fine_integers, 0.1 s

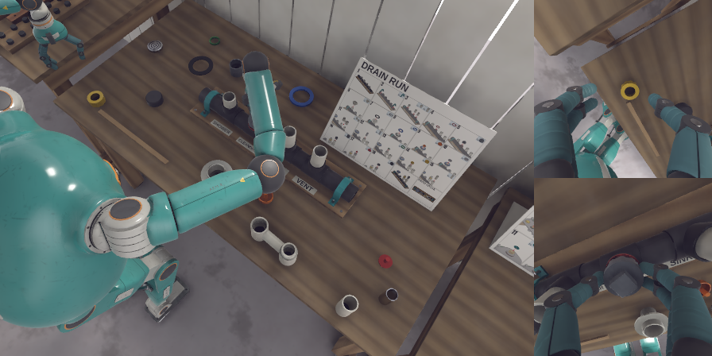R 600 -164 106, 1 0 -100, -32 -95 0, 46, tips 0 -32 145, 12 29 146, -12 32 146. L 363 438 163, 0 -1 -100, 87 -50 0, 71, tips 0 45 145, 12 -44 146, -12 -44 147. Base. Camera 54 -629 1101, 36 28 -89, 62 -78 1
60032,-16381,10628,30961,-5158,111,4562,0,-3236,14525,1152,2917,14584,-1151,3156,14572,36274,43751,16329,27114,15741,-21,7131,0,4450,14508,1151,-4387,14630,-1151,-4395,14654,0,0,0

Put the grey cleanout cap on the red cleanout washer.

59946,-16463,10432,30877,-5937,31,3100,0,-435,13617,1151,1072,14092,-1151,955,13978,36275,43727,16322,27119,15740,-25,7183,0,4480,14509,1152,-4421,14622,-1152,-4425,14652,3,4,2
